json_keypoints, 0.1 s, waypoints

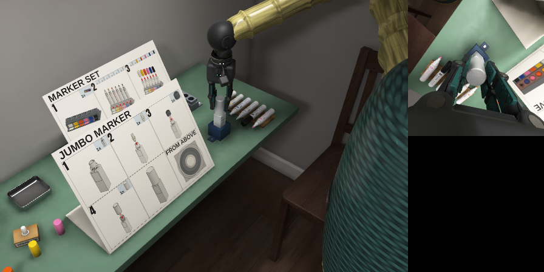R 564 -459 137, 0 0 -100, 99 13 0, 31. Camera 249 576 933, 25 -71 -66, -94 -34 0
{"arm": {"points": [564.1, -458.4, 256.8, 538.9, -461.9, 136.8, 589.2, -455.5, 136.8]}}

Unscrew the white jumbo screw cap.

{"arm": {"points": [563.7, -458.8, 257.1, 555.9, -465.2, 137.1, 570.9, -451.2, 137.2]}}
